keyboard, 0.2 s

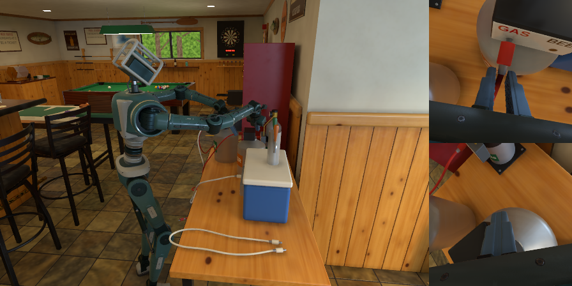R 269 511 1584, 23 81 54, 81 15 -56, 0. L 131 544 1596, 50 86 -7, -14 0 -99, 15. Base. Camera 1605, 0 36 93, 100 1 0

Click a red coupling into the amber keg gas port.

L> d3 s1
